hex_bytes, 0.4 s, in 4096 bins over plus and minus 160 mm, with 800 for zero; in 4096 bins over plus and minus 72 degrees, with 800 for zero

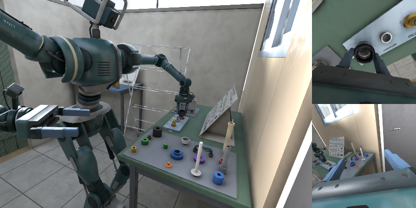R -193 194 394, 99 4 16, 16 0 -99, 110. L 212 397 1062, 0 100 -2, -95 -1 -30, 54. Base. Camera 458, 2 31 95, 100 -7 0

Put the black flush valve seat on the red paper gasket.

8008008008008008000007EF7F88278058017FC97F800800800
